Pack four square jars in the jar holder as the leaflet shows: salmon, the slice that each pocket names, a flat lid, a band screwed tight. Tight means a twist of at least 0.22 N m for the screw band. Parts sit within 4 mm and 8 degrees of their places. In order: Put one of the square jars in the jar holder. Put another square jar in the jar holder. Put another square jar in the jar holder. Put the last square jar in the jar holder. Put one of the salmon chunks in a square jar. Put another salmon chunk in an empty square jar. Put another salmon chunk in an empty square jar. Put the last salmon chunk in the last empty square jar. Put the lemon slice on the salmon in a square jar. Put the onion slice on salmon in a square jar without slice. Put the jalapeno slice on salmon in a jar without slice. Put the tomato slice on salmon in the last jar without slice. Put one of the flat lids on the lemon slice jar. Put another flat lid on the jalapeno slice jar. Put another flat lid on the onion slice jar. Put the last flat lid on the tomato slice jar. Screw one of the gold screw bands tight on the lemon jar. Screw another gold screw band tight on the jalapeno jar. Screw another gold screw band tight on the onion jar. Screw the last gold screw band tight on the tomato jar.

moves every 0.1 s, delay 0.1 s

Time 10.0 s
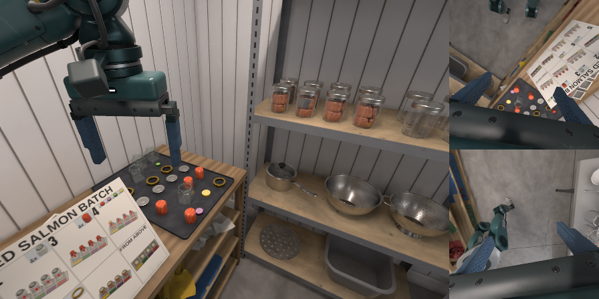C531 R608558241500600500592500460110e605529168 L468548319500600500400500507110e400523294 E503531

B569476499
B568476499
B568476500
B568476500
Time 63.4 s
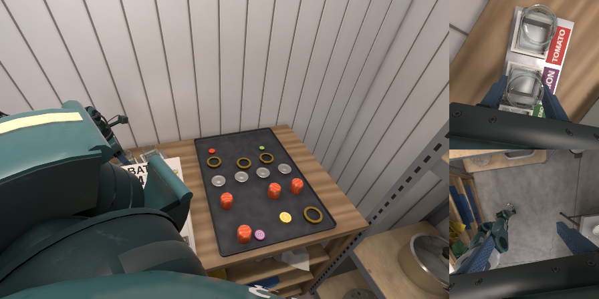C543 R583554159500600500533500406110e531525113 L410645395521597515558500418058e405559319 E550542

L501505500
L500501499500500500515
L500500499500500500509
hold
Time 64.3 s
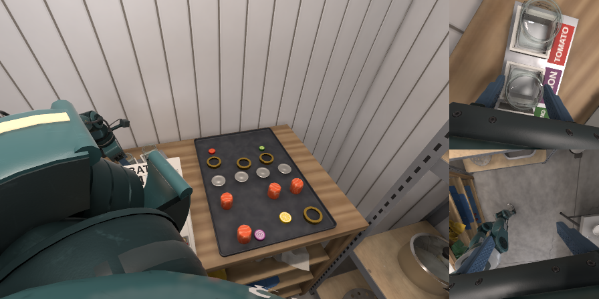C543 R583554159500600500533500406110e531525113 L410648395521597515558500418067e406560320 E550542

L500466499e489488488
L503456500e489483487
L519460498499500501500e492483491
L537470496498500502490e495486495
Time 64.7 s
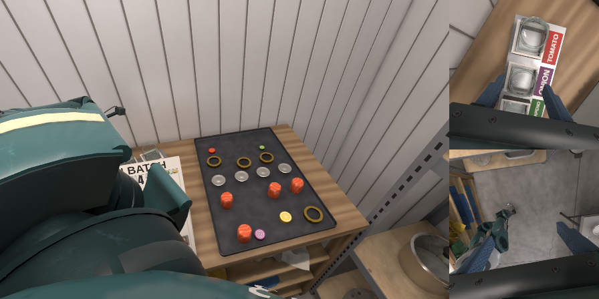C543 R583553159500600500533500406110e531525113 L411633395521597515558500418067e401554315 E550542

L547478495498500502500e498489500
L550483494499500502500e500492502
L551485494499500502500e504493509
L552485494498500502500e507495513
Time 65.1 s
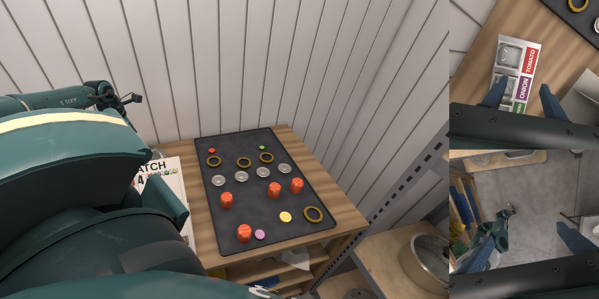C543 R583553159500600500533500406110e531525113 L430622392518598513558500418057e400549314 E550542

L552485494498500502500
L552485493498500502500
L551487489498500502500
L550490485498500502500
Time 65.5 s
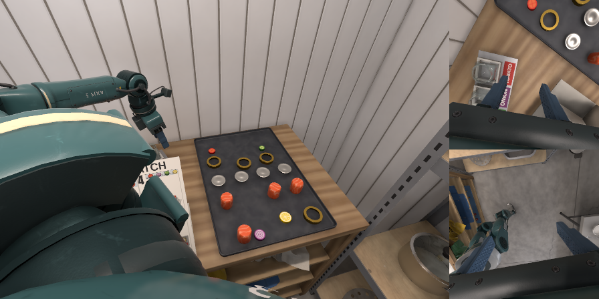C543 R583554159500600500533500406110e531525113 L453616388514598511558500418057e404546321 E550542

L549493481498500502500
L548496477498500502500
L546500471498500502500
L542504467498500502500
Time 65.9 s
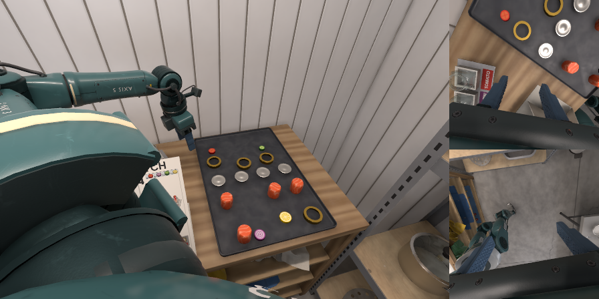C543 R583554159500600500533500406110e531525113 L475612380511599508558500418057e411544329 E550542

L539507463498500502500
L535510461498500502500
L532513459498500502500
L530515457498500502500
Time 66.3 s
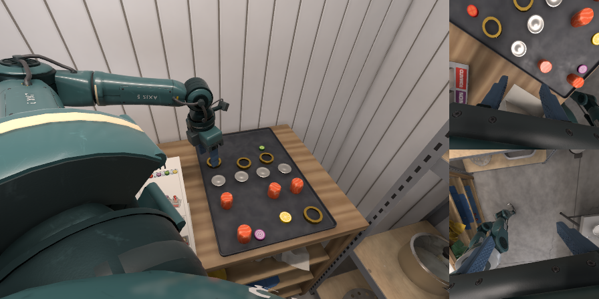C543 R583554159500600500533500406110e531525113 L492615363507600505558500418057e419543337 E550542

L528516457498500502500
L527517457498500502500e533500521
L527520457498500502500e540499522
L527523460499500502500e545504520
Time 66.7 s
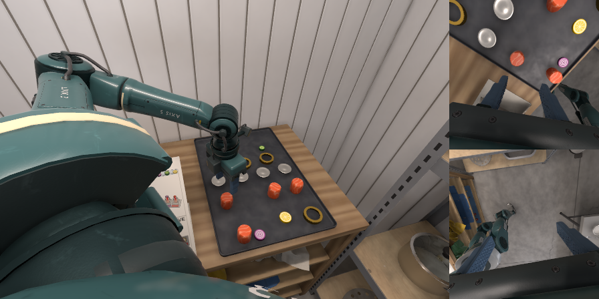C543 R583554159500600500533500406110e531525113 L505623343503600502558500418057e432544345 E550542

L524529464499500502500
L519532469498500501500
L512528480
L505521492
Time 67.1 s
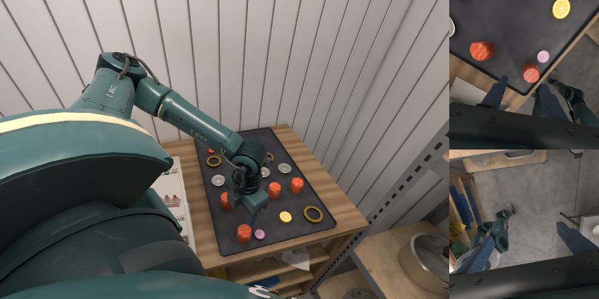C543 R583553159500600500533500406110e531525113 L515635327500600500558500418057e452547353 E550542

L501511498500500500500
hold
hold
hold
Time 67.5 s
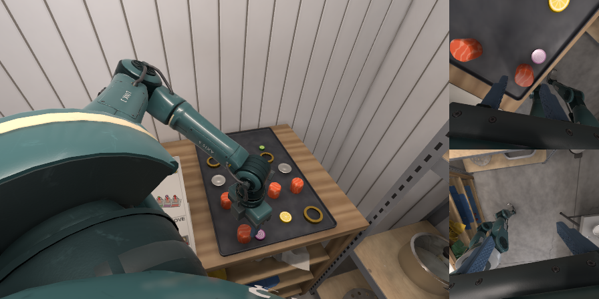C543 R583553159500600500533500406110e531525113 L516641325500600500558500418057e456550353 E550542

L500505499
L500511499
L500516499
L499517499500500500496
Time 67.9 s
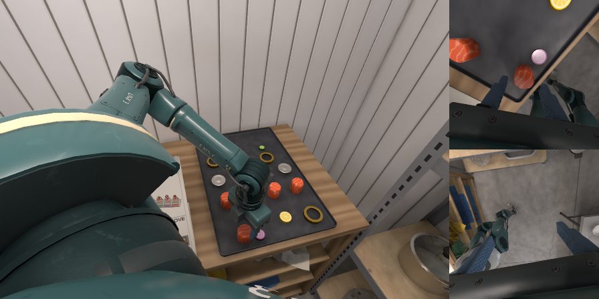C543 R583553159500600500533500406110e531525113 L516643324500600500558500418057e457551353 E550542

L499515499
L500511500
hold
L500501500
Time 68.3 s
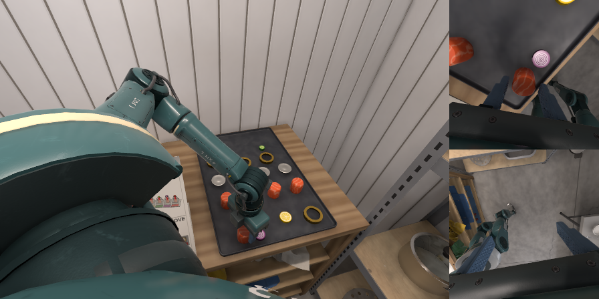C543 R583553159500600500533500406110e531525113 L516650324500600500558500418053e459554353 E550542

L500500500500500500485
hold
hold
hold
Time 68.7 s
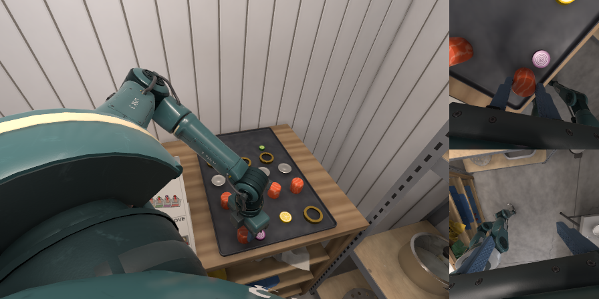C543 R583553159500600500533500406110e531525113 L516650324500600500558500418041e459555353 E550542

L500499500
L500492500e498493501
L500483500
L500480500
L500482500
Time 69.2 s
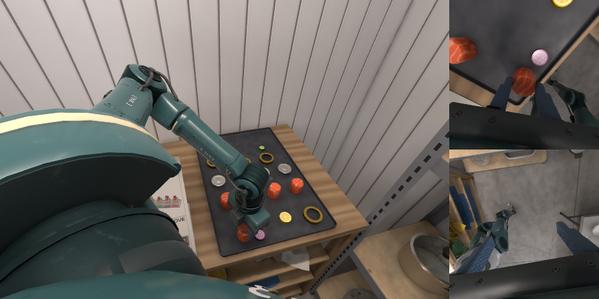C543 R583554159500600500533500406110e531525113 L516645324500600500558500418040e458553353 E550542

L500489500
hold
hold
L500492500
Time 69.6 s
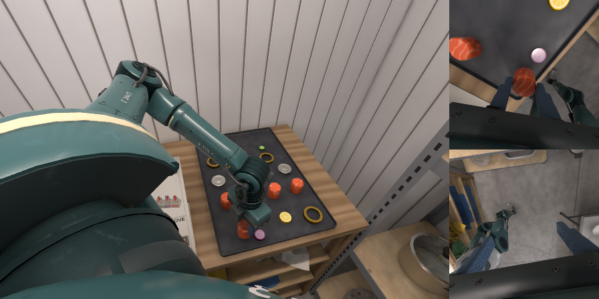C543 R583554159500600500533500406110e531525113 L516641324500600500558500418040e456551353 E550542

L499482502
L495469509
L490462516
L484465526
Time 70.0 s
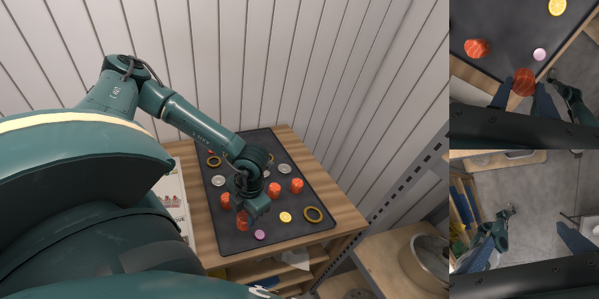C543 R583554159500600500533500406110e531525113 L514631327500600500558500418040e451548352 E550542

L479472535
L476481541
L474489543
L473495544
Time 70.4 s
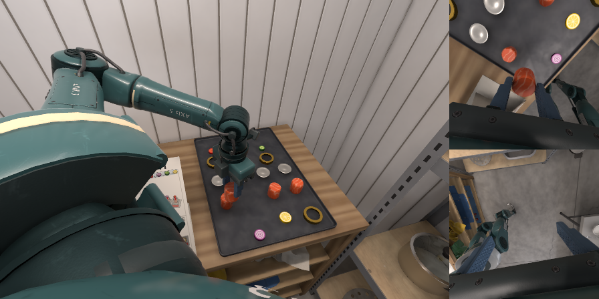C543 R583554159500600500533500406110e531525113 L507621341500600500558500418040e435543347 E550542

L473498545500500500500
L473500545
L473500545
L471500544
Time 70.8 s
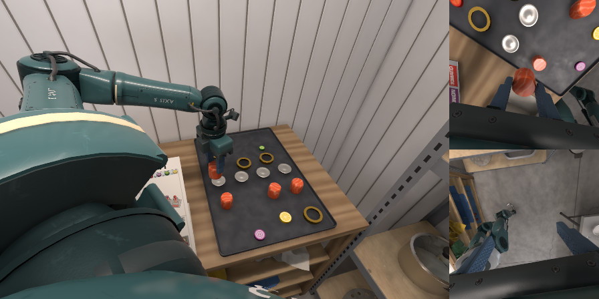C543 R583554159500600500533500406110e531525113 L494619363500600500558500418040e425543342 E550542

L469500542
L465500538
L460500534
L456499527e487502489
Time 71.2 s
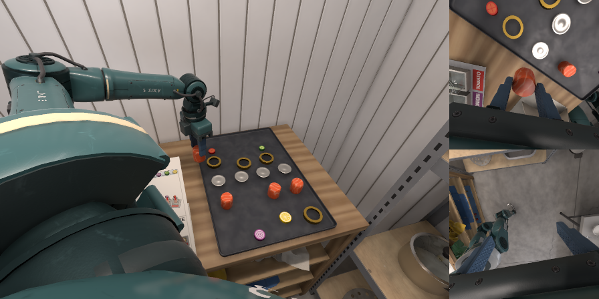C543 R583554159500600500533500406110e531525113 L481619380500600500558500418040e421543339 E550542

L452499519e484504485
L449500510e481504481
L449500503500500500500e479504477
L449500495e478504476
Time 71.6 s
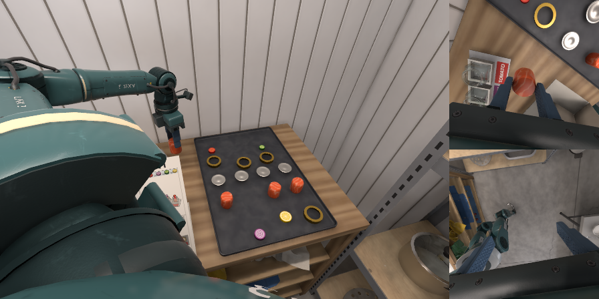C543 R583553159500600500533500406110e531525113 L457619389500600500558500418040e414544333 E550542

L449500490e477504472
L449500486e478504470
L450500485e480504469
L451500485
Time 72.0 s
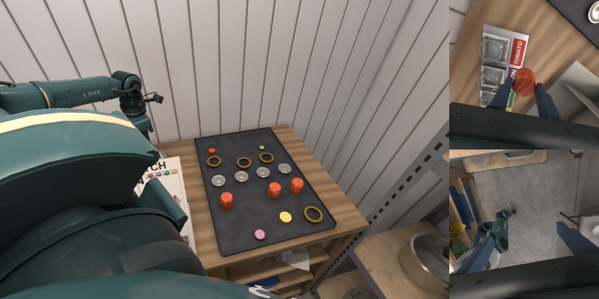C543 R583554159500600500533500406110e531525113 L434619385500600500558500418040e404546320 E550542

L450500485
L450500485
L450500485e490502476
L450500484e491504477
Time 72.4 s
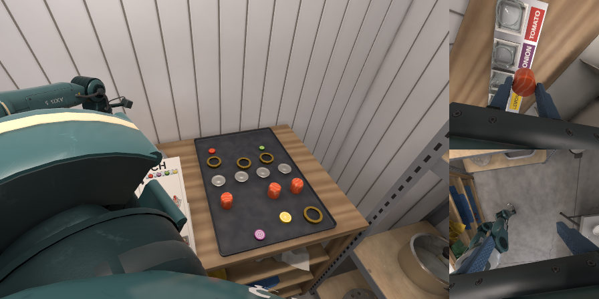C543 R583554159500600500533500406110e531525113 L412619379500600500558500418040e397546308 E550542

L450500484e493501480
L450500485e495501483
L450502485e497502487
L452505485e498505491
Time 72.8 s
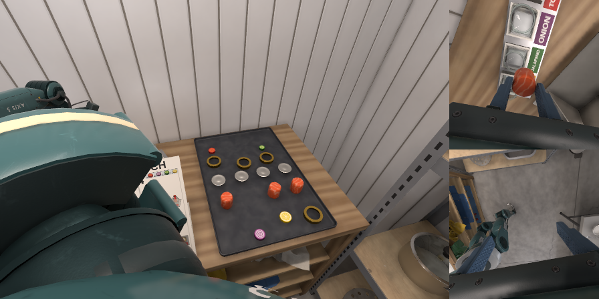C543 R583553159500600500533500406110e531525113 L389619372500600500558500418040e393547299 E550542

L456507486
L468509490
L482509495
L492505498
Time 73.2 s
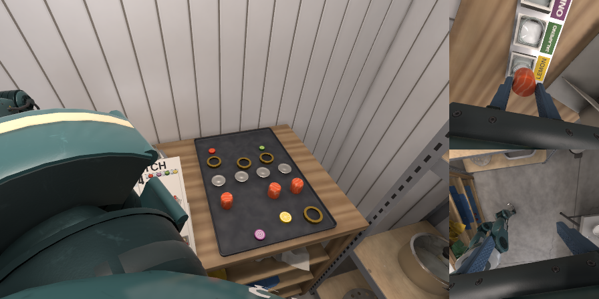C543 R583554159500600500533500406110e531525113 L372623367500600500558500418040e393549297 E550542

L498501499
hold
hold
L500506501
L500513501
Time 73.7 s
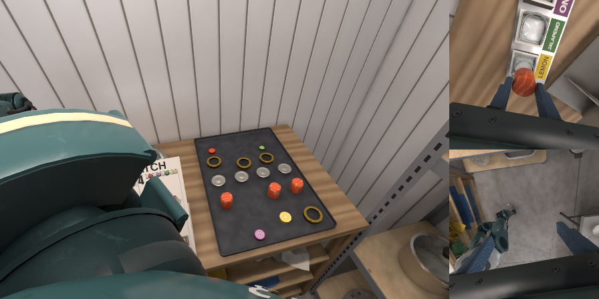C543 R583554159500600500533500406110e531525113 L371624367500600500558500418040e393550297 E550542

L501517501
L500518500
L500517500
L501517500
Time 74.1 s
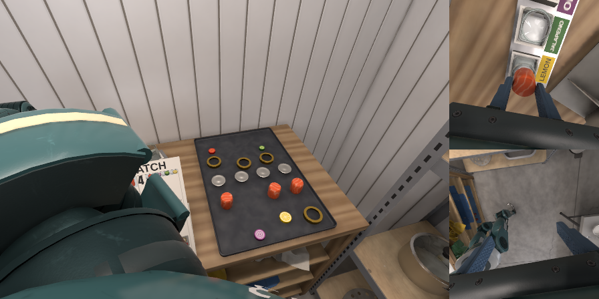C543 R583554159500600500533500406110e531525113 L371631367500600500558500418040e394553299 E550542

L501515500
L500512500
L500507500
L500502500500500500521
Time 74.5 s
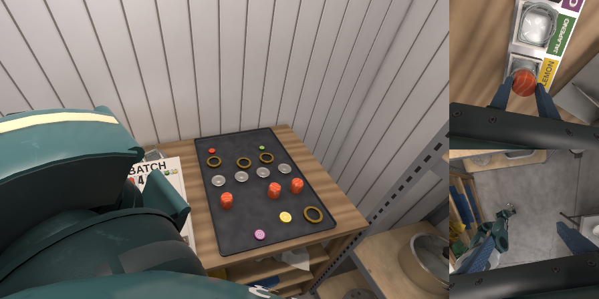C543 R583554159500600500533500406110e531525113 L371637367500600500558500418040e395556300 E550542

hold
hold
hold
hold
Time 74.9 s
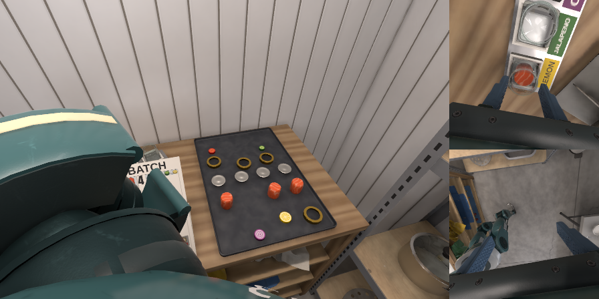C543 R583554159500600500533500406110e531525113 L371638367500600500558500418058e395556301 E550542

hold
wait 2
L501492500
L504483501e497494495
L518479504e496492495
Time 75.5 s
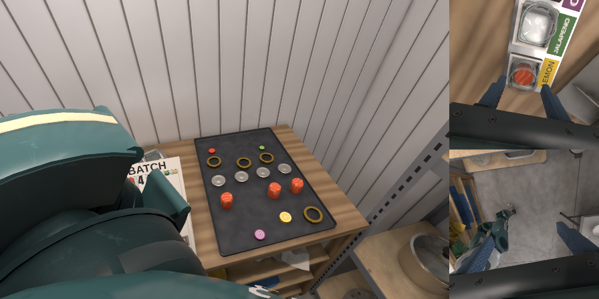C543 R583554159500600500533500406110e531525113 L372637367500600500558500418061e395555300 E550542

L534481508500500500496e497490495
L545488510
L550496511
L553500513e503498512
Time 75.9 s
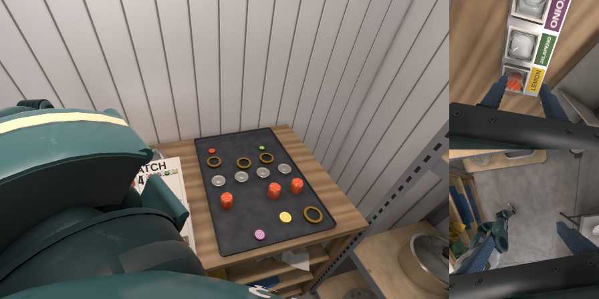C543 R583554159500600500533500406110e531525113 L385629370500600500558500418057e394551298 E550542

L553501512e504500514
L554500512e506500518
L552499512e508500521
L553500512e510499524
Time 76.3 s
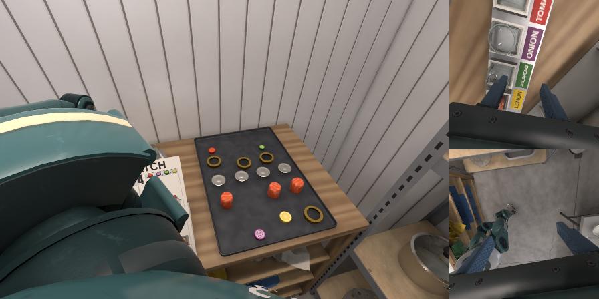C543 R583553159500600500533500406110e531525113 L406629374500600500558500418057e396550304 E550542

L553501512e512497527
L554500511e514498528
L553499509e516498528
L553499508e517496527
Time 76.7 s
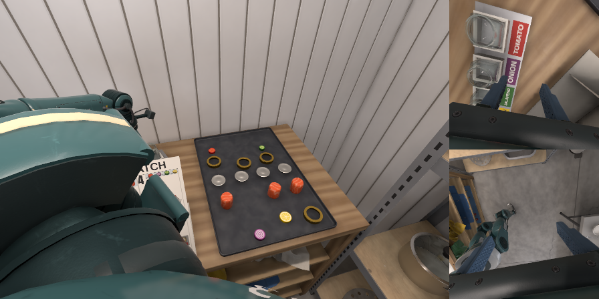C543 R583553159500600500533500406110e531525113 L433629379500600500558500418057e401549316 E550542

L553500506e521495530
L553500503e522494528
L554500500
L553499498
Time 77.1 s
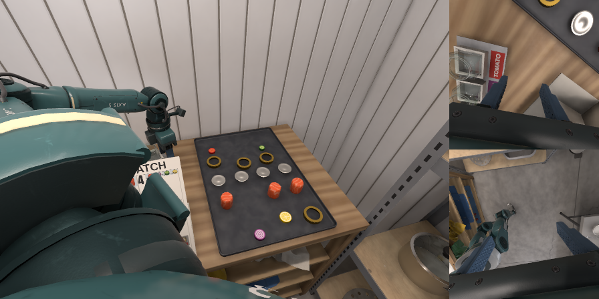C543 R583553159500600500533500406110e531525113 L457629382500600500558500418057e410547329 E550542

L553499496
L554500493
L553500491
L552500490
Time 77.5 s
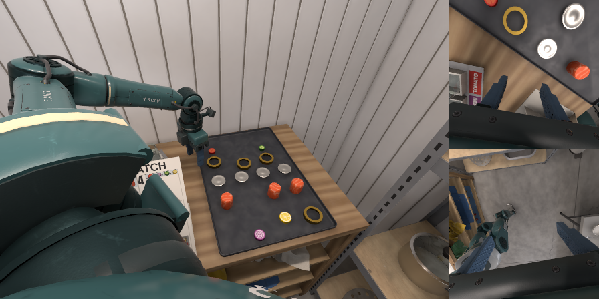C543 R583554159500600500533500406110e531525113 L481629379500600500558500418057e424543341 E550542

L553500489
L554499489
L553500488
L552500488
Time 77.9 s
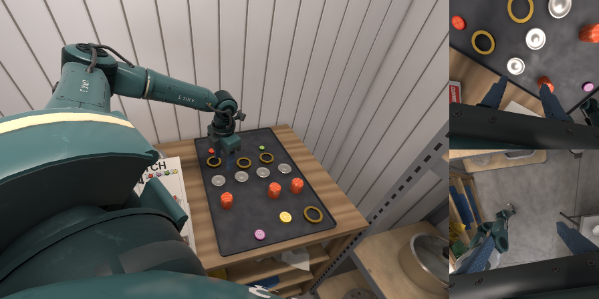C543 R583554159500600500533500406110e531525113 L505629374500600499558500418057e441541350 E550542

L552501488
L551504488
L551508489501500500500
L548515489
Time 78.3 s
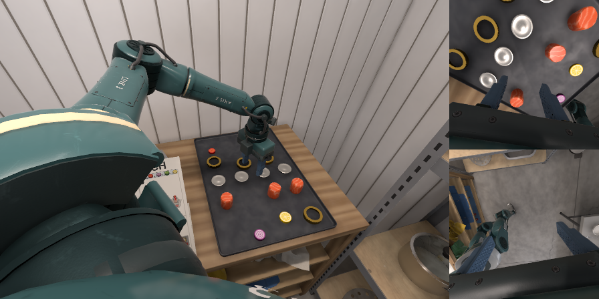C543 R583554159500600500533500406110e531525113 L528630368500600499558499418057e461542354 E550542

L542521490
L526522494
L511518498
L503510500
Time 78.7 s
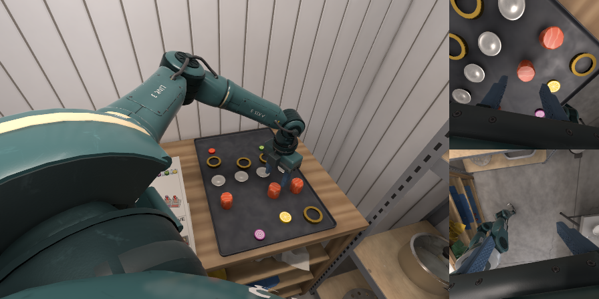C543 R583554159500600500533500406110e531525113 L545638363499600500558500419057e479547353 E550542

hold
hold
L499505500
L499511500
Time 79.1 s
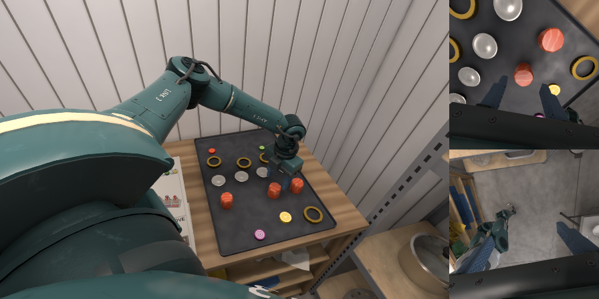C543 R583554159500600500533500406110e531525113 L546641363500600500558500418057e481549353 E550542

L500516500
L500518500500500500496
L500515499
L500510500
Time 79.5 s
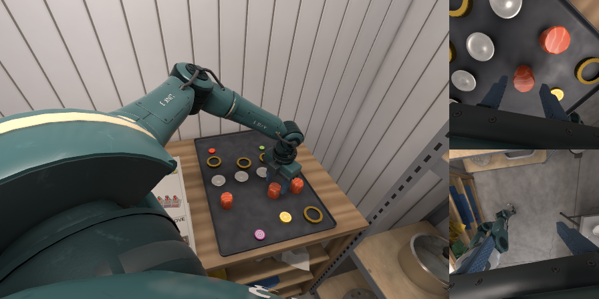C543 R583554159500600500533500406110e531525113 L546647363500600500558500418054e483552352 E550542

L500505500
hold
L500500500
L500500500500500500485
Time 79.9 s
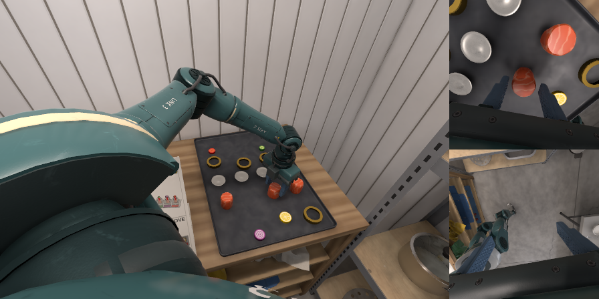C543 R583554159500600500533500406110e531525113 L546650363500600500558500418053e484554352 E550542

hold
hold
hold
L500499500
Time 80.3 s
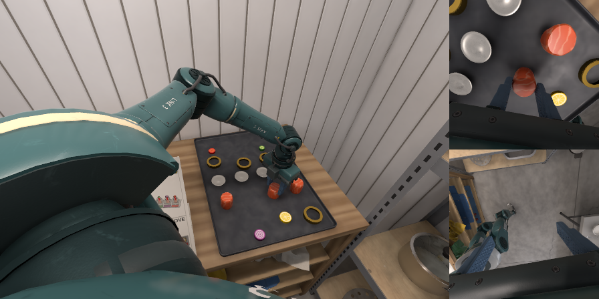C543 R583554159500600500533500406110e531525113 L546650363500600500558500419041e484554352 E550542

L500492500e498492501
L500483500500500500497e495487502
L500480500e495489503
L500481500e493489502
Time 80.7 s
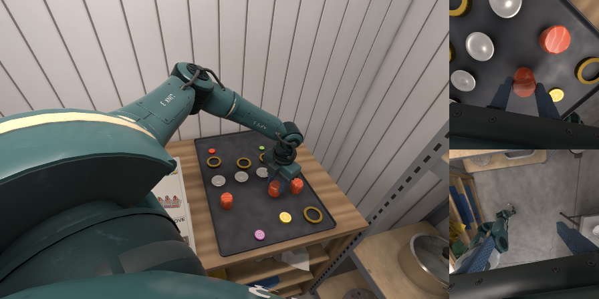C543 R583554159500600500533500406110e531525113 L546646363500600500558500418040e483552352 E550542

L500488500
hold
L500501499500500500500
hold
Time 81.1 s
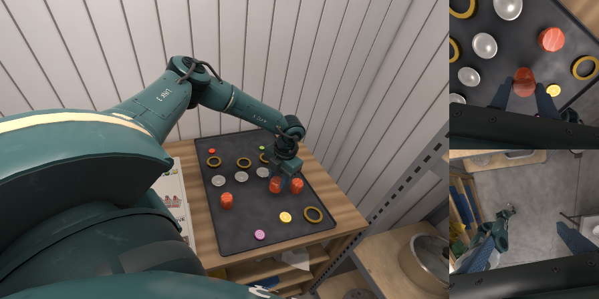C543 R583554159500600500533500406110e531525113 L546641363500600500558500418040e481549353 E550542

hold
hold
L499492501
L497483501
L491470502
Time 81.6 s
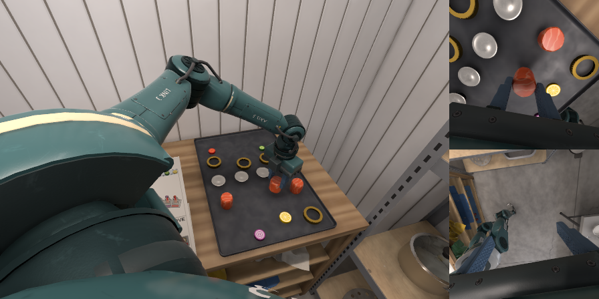C543 R583554159500600500533500406110e531525113 L546640363500600500558500418040e481548353 E550542

L481462504
L469465507
L460473509
L454482510
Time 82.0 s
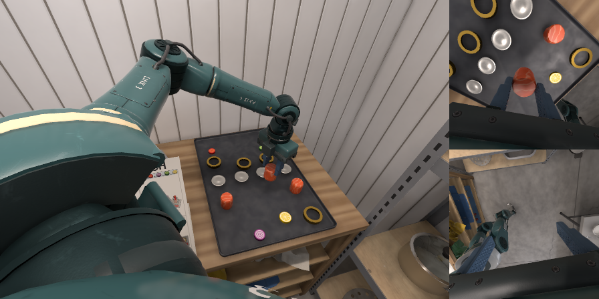C543 R583554159500600500533500406110e531525113 L537626365500600500558500418040e468541354 E550542

L451489510
L450495511
L449498511
L448499511
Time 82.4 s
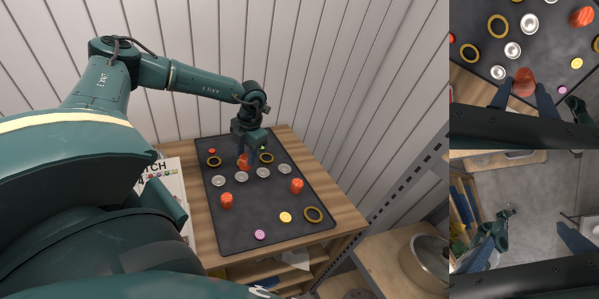C543 R583554159500600500533500406110e531525113 L519620370501600500558500418040e447540352 E550542

L449500511
L450500510
L449500510
L449500509499500500500
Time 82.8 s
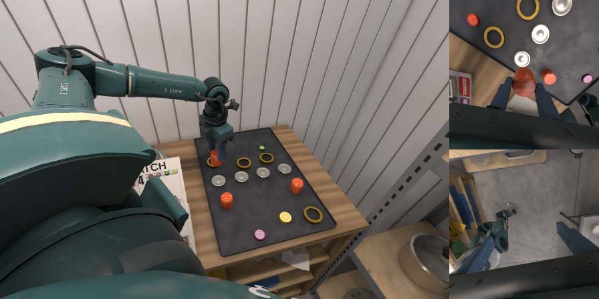C543 R583554159500600500533500406110e531525113 L493620376500600500558500418040e428542344 E550542

L449500507e470508475
L448500506e471511473
L448500505
L448501503
